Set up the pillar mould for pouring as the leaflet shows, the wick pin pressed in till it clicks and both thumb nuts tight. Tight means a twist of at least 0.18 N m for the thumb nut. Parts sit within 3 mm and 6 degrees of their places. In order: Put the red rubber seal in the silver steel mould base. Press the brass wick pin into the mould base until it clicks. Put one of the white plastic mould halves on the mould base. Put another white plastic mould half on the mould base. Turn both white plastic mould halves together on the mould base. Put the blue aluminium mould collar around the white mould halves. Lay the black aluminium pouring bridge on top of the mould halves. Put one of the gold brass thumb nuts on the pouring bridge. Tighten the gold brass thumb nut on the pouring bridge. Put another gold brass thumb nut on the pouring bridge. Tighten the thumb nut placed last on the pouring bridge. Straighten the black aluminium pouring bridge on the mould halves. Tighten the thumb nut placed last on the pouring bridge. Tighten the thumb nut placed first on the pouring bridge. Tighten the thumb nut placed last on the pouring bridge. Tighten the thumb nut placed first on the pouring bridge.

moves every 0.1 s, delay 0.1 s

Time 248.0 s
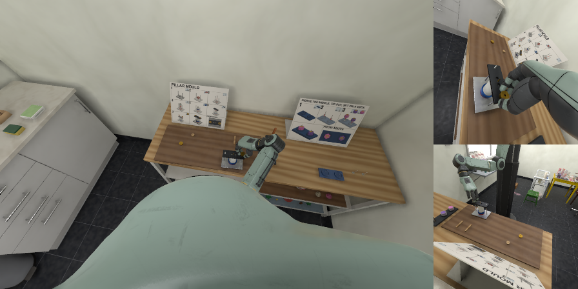C559 R543709362500600500431500572019t519537648i531574650m508576650r487550569e519661273

R500500500501519500500
R500500500500519500500
R500501500500519500500
R500501500500519499500
R500500500500519499500
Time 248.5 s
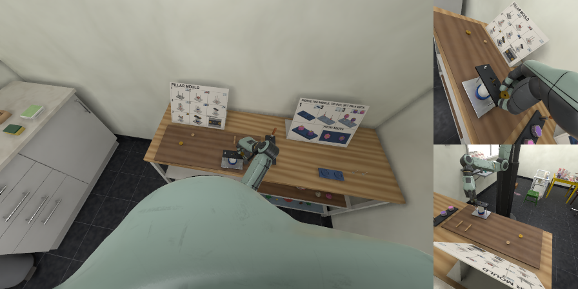C559 R543709362499600500462500592018t519537648i531574650m508575650r487551568e513664265

R500501500500519500500
R500501500500519500500
R500500499500519499500
R500501499500519499500
R500501500500519500500
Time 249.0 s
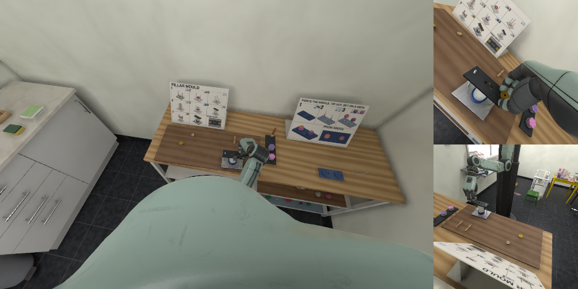C559 R543709362500600500498500600018t519538648i531575650m508576650r487551568e507665257

R500500500500519500500
R500500499500519500500
R500500499500519500500t503514496i498492498m499492497r499500499
R500500499500520499500
R500500500500520499500
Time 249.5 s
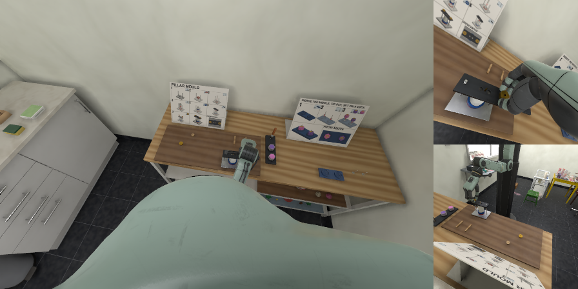C559 R543709362499600500534500594018t520538648i531575650m508576650r487551568e504666253

R500500500500519500500
R500500500500519500500
R500500500500519500500
R500500499499519500500
R500500499499519500500
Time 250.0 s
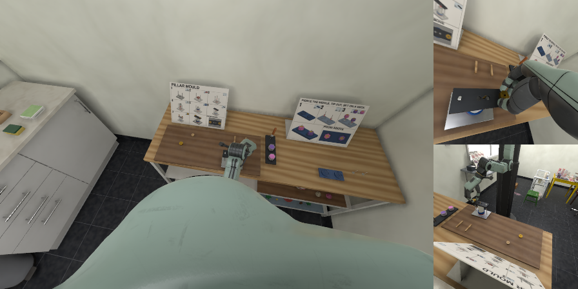C559 R543709362500600500567500575018t521538648i531575650m507575649r486551567e503666254

R500501499500519500500t500514496m500494498
R500501499500519500500
R500501499499519500500
R500501500499519500500
R500500500499519500500
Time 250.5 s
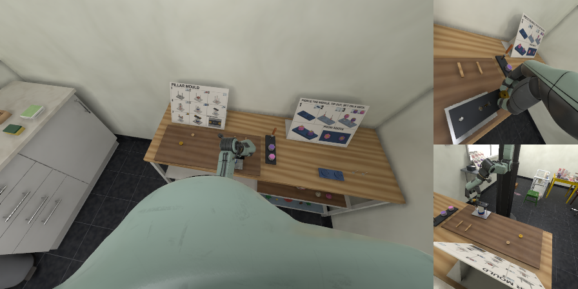C559 R543709362500600500589500545018t521538648i531575650m507575649r486551567e504665260

R500500499499519500500
R500501499499519500500
R500500499499519500500
R500500499500519500500t499514496
R500501499500519501500
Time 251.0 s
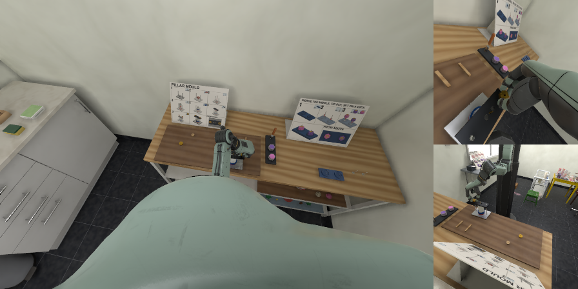C559 R542709362500600500599500510018t521538648i531575650m507575650r486551567e504664269

R500500499499519501500
R500500499499519500500
R500501499499519500500
R500500499499518501500
R500500499499517501500
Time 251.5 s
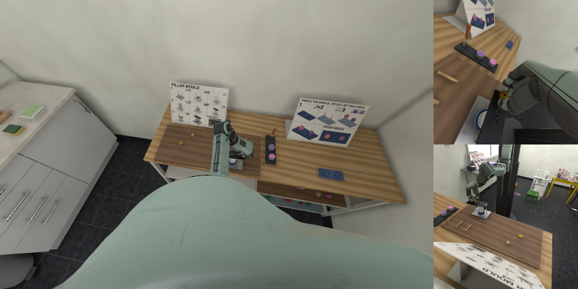C559 R542709362500600500596500473018t520537648i531575650m507575650r486551567e504660280

R500500499500514501500
R500500499500510501500
R500500499499505500500
R500500499499502500500
hold
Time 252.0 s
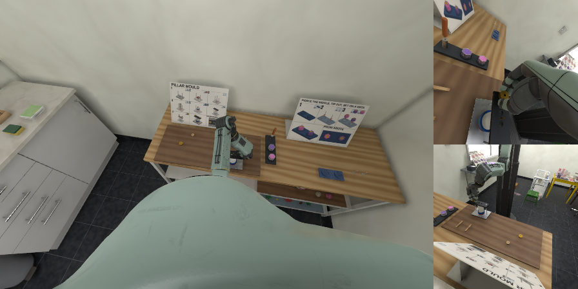C559 R542709362500600500588500452018t519537648i531575650m507575650r486551567e505658287

hold
Rt500507498i499496499m500497499
Rt500501500i500500501m500499500
Rt500499500i500501500m500501500
hold
Rt500500499i500501500m500501500
Rt500499500i500501500m500502500
Rt500496500i500505500m500505500r500500501
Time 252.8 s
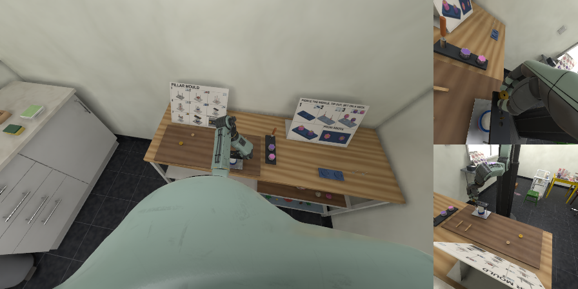C559 R542709362500600499588500452022t520535649i531577650m507576650r486551567e505658288

Rt500494500i500506499m500505500r500498506
Rt500496500i500504500r501497508
R500500500m501502500r501497508
R500500500500498500500r500499506
R500500500500496500500r500500504
